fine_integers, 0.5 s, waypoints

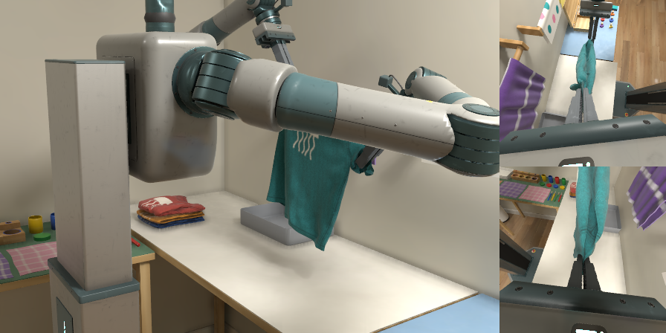R 519 -154 370, 1 67 -74, 100 0 1, 4. L 505 120 554, 12 -46 -88, -95 -30 3, 4. Base. Camera -462 -1117 631, 54 81 -20, 83 -55 1
51869,-15386,36951,-17943,-17917,-7018,420,50539,11993,55409,22431,-16363,5401,419,0,0,0

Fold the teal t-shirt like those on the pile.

51933,-18332,42463,-18898,-18831,-5831,312,51272,13150,54325,21210,-18218,5027,535,-1,-4,-3
